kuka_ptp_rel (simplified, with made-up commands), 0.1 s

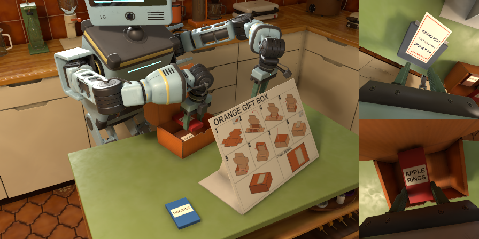R joints 125 13 -89 84 108 -96 -108, 478 -14 93, -21 1 -98, 0 100 1, 56. L joints 142 41 -110 80 -64 99 38, 541 290 136, -21 -1 -98, 3 -100 0, 45. Torso joints 384. Base. Camera 1282 -754 762, -66 55 -51, 65 76 -2

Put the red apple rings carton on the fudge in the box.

R: PTP_REL {A1 -1.10, A2 0.09, A3 -1.08, A4 0.50, A5 -0.93, A6 1.47, A7 -0.01}
R: GRIP(53.2)
L: PTP_REL {A1 -0.06, A2 0.05, A3 -0.02, A4 0.07, A5 -0.02, A6 -0.06, A7 0.01}
